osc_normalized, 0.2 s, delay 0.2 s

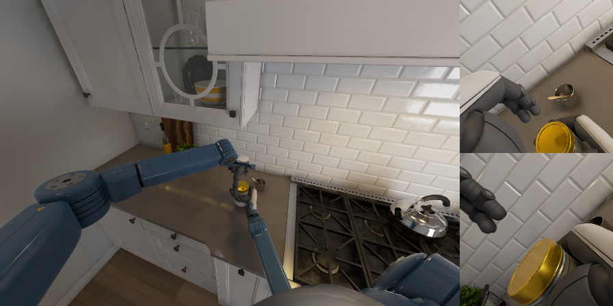R 766 -356 115, 91 40 -9, 41 -91 -1, 18, tips 20 41 173, 29 88 176, 6 72 175, -18 81 172, -39 124 155. L 693 -351 241, 1 -3 -100, -68 73 -3, 109, tips 21 -1 177, 33 -132 178, 9 -132 178, -14 -57 94, -31 -56 84. Camera 141 -42 819, 76 -35 -55, -41 -91 0

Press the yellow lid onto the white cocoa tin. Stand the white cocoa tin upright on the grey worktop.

[0.001, -0.001, -0.066, 0.000, 0.000, 0.000, 0.96, 0.000, 0.000, 0.000, 0.000, 0.000, 0.000, 0.000, 0.000, 0.000, 0.000, 0.000, 0.000, 0.000, 0.000, 0.000, -0.152, 0.168, -0.002, 0.000, 0.000, 0.000, -0.61, 0.000, 0.000, 0.000, 0.000, 0.000, 0.000, 0.000, 0.000, 0.000, 0.000, 0.000, 0.000, 0.000, 0.000, 0.000]
